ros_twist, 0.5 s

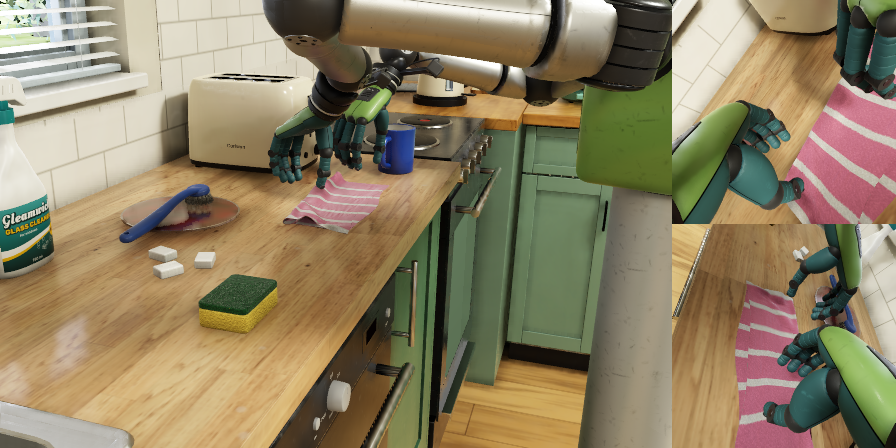R 529 -34 72, 0 0 -100, 15 99 0, 46, tips 15 16 124, 21 77 125, 4 77 125, -12 78 121, -28 79 110. L 548 128 70, 0 0 -100, -98 18 0, 46, tips 15 -17 124, 21 -78 125, 4 -77 125, -13 -78 122, -27 -80 109. Camera -150 1097 391, 52 -79 -32, -83 -55 1

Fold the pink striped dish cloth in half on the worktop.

right_twist: {linear: {x: -0.010, y: 0.030, z: -0.009}, angular: {x: 0.00, y: 0.00, z: 0.37}}
right_gripper: {position: 0.046}
right_thumb: {thumb_x: 0.000, thumb_y: 0.000, thumb_z: 0.000}
right_index: {index_x: 0.000, index_y: 0.000, index_z: 0.000}
right_middle: {middle_x: 0.000, middle_y: 0.000, middle_z: 0.000}
right_ring: {ring_x: 0.000, ring_y: 0.000, ring_z: 0.000}
right_little: {little_x: 0.000, little_y: 0.000, little_z: 0.000}
left_twist: {linear: {x: 0.026, y: -0.025, z: -0.003}, angular: {x: 0.00, y: 0.00, z: -0.71}}
left_gripper: {position: 0.046}
left_thumb: {thumb_x: 0.000, thumb_y: 0.000, thumb_z: 0.000}
left_index: {index_x: 0.000, index_y: 0.000, index_z: 0.000}
left_middle: {middle_x: 0.000, middle_y: 0.000, middle_z: 0.000}
left_ring: {ring_x: 0.000, ring_y: 0.000, ring_z: 0.000}
left_little: {little_x: 0.000, little_y: 0.000, little_z: 0.000}
